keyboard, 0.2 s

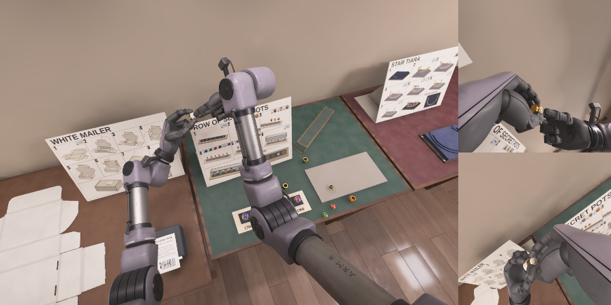R -93 497 427, -87 45 -21, 18 68 71, 11, tips 15 34 124, 22 60 125, 5 60 125, -12 43 56, -28 40 51. L -118 511 418, 86 -43 27, 35 11 -93, 16, tips 15 -32 124, 22 -63 125, 5 -63 124, -12 -43 56, -28 -40 51. Base. Head -17 60. Camera 877, 0 87 50, 100 0 0

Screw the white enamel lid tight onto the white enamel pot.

R> f1 w1 k8 e4 l2 x11 L> i6 q3 j2 x15 thumb 0 -1 -1 index 0 1 -1
